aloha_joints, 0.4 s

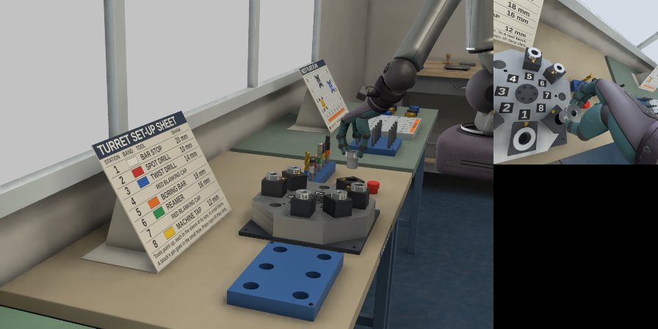R joints -21 13 23 138 103 -38 -51, 353 146 188, 0 0 -100, 94 -33 0, 29, tips 15 25 124, 24 68 125, 6 70 125, -10 42 56, -22 42 51. Torso joints 741. Base. Camera -185 1636 590, 48 -83 -27, -86 -50 2
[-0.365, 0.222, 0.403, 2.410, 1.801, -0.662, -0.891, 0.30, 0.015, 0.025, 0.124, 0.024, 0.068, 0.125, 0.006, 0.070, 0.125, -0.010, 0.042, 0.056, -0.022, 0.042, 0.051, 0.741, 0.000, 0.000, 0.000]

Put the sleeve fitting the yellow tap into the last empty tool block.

[-0.384, 0.303, 0.378, 2.430, 1.656, -0.666, -0.727, 0.15, 0.017, 0.051, 0.115, 0.022, 0.056, 0.121, 0.006, 0.056, 0.120, -0.010, 0.042, 0.056, -0.022, 0.041, 0.051, 0.741, 0.000, 0.000, 0.000]
